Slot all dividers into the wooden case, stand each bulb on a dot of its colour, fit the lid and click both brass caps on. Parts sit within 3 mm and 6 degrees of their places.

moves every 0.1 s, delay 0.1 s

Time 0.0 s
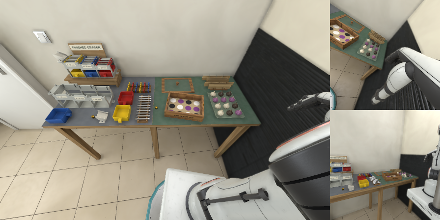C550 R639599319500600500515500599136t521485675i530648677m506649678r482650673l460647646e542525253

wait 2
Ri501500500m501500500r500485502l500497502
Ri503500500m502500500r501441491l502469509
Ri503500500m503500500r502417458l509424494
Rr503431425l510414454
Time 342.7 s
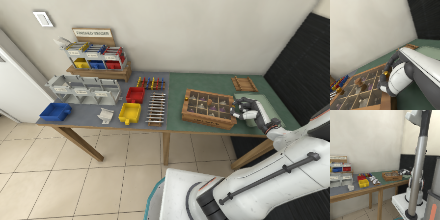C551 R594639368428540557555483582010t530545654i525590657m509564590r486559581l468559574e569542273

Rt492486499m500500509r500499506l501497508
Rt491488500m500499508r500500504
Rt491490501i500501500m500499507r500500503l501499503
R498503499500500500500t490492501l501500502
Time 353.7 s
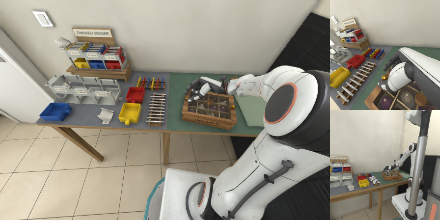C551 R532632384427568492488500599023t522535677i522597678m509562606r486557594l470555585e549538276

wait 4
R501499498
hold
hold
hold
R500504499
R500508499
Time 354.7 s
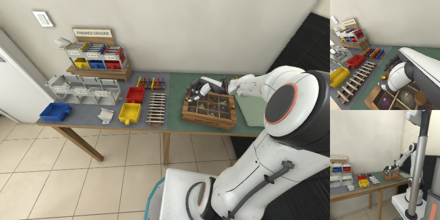C551 R532632383427568492488500599023t522535677i522597678m509562606r486557594l470555585e550538276

R500510499
R500508499
R500507499
R500505499
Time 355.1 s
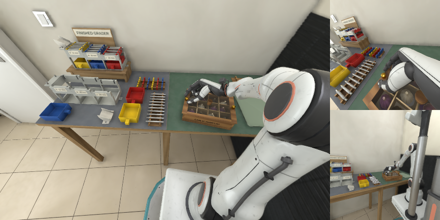C551 R532636383427568492488500599023t522535677i522597678m509562606r486557594l470555585e550539278

hold
Rt497499500
hold
Rt496499500i499501500
Rt497502500i499497500
Rt498504500i500495500
Ri500494500
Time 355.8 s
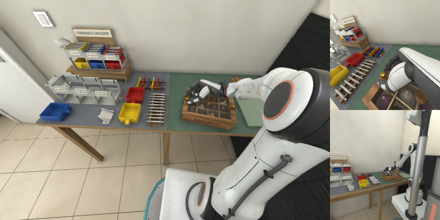C551 R532636383427568491488500599022t523536677i521597679m509562606r486557594l470555585e551539279

Rt498505500i500493500
Rt497505500i500492500
Rt497505500i500491499
Rt497506500i500490499
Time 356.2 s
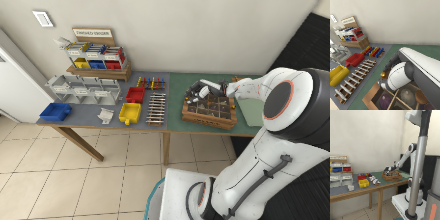C551 R532636383427568491488500599015t524540677i522591679m509562606r486557594l470555585e551539279

Rt497506500i501490499
Rt497507499i501490499
Rt497508499i501489499
Rt497509498i500494498
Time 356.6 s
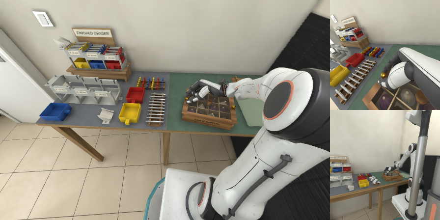C551 R532636383427568491488500599011t524542678i522587680m509562606r486557594l470555585e551539279

hold
Rt498509499
R501503499
hold
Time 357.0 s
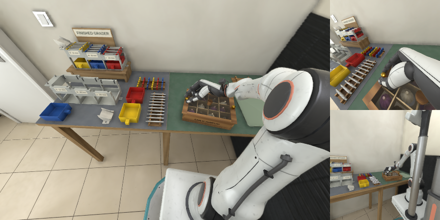C551 R532636383427568491488500599009t523545678i522588680m509562606r486557594l470555585e551539279

Rt498510498
Rt498511498
hold
Rt498511498
Rt498512498
hold
Rt498513498
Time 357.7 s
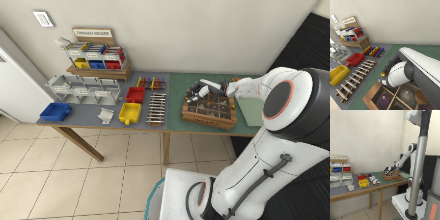C551 R532636383427567490487501599007t523547679i522588680m509562606r486557594l470555585e551539279

Rt498514496i501488497m500500499l500500499
Rt500522492i503479493m500500496r500500497l500501497
Rt501531488i505470489m500499495r500500496l501501496
Rt501532487i505468487m500500495r500500496l501501496
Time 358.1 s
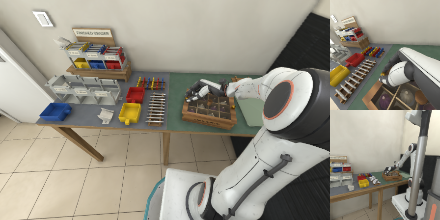C551 R532636383427568491488500599002t524551678i523586679m509562602r486557591l470556582e551539279

Ri505469488m500500495r500500496l501501496
Rm500500496r500500496l501501497
Rm500500496r500501496l501501497
Rt500531488m500500496r500501496l500501497
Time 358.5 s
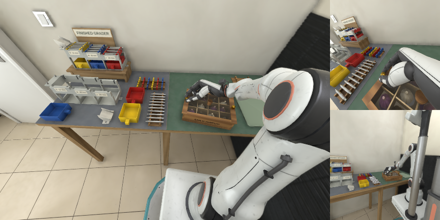C551 R533636383427568492488500599001t524552677i524586679m509562597r486558586l470557578e551539279

Rm500500496r500501496l500501497
Rm500500496r499501496l500501497
Rm500500496r499501497l500501497
hold
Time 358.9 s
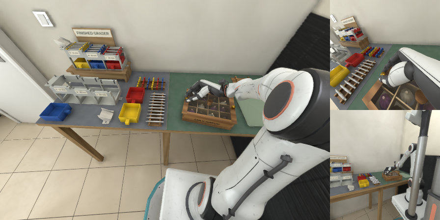C551 R532636383427568492489500599001t524552678i524586679m509562592r486559581l469559574e551539279

R500503499500500503500m500501497r500502498
R501504499499500506500
R501504499499500505500
R500503499500500502500
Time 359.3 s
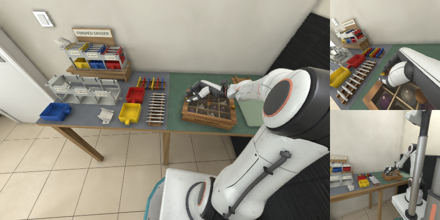C551 R533636383424564491489500599002t524551678i524586679m509563589r486560580l469559572e552540281

hold
hold
R500504499499500505500
R501504499499500508500
R500504499499500507500
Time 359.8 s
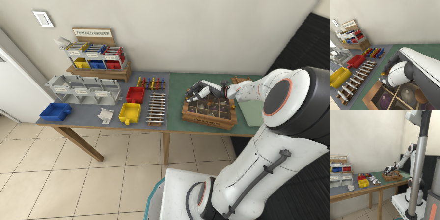C551 R533636384422562491489499599002t524551678i524586679m509563589r486560579l470559572e553540282

hold
R500504499498500506500
Rt502531488m500501500r499501500
hold
R500504499497500509500
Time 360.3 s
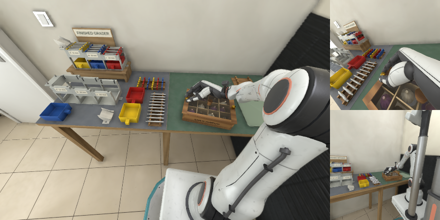C551 R533636384422562492488499599002t524551678i524586679m509564589r486561579l470559571e553540282

R501504499497500511500
hold
hold
hold
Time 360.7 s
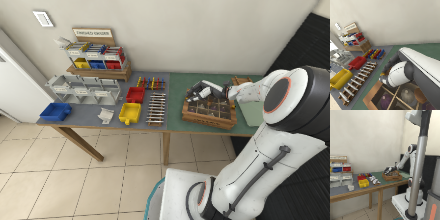C551 R533636384420560492488498599002t523551678i524586679m509564589r486561579l470559571e554540283

R500505499497500511500
R500505499497500513500
Rt502532488
hold
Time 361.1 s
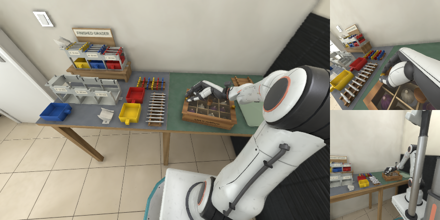C551 R533635384418557492489498599002t521551678i524585679m509564589r486561579l470559571e555541284

hold
hold
R497505498497500502500t503524492i502477492
R497503498498500495500t501508498i500494498l500500501
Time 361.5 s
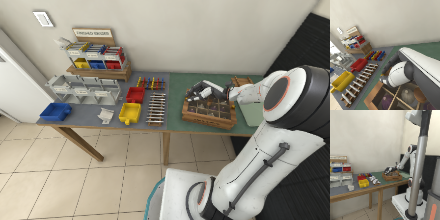C551 R533635384418557492490498599001t520551678i525582678m509564589r486561580l469559572e554541283

R496500498499499492500t501499500i500503501r500500499l501500499
R496499498500499490500t501499500i500504501l501500499
R497499498500500493500t501498500
R498499498t501498500i499503500
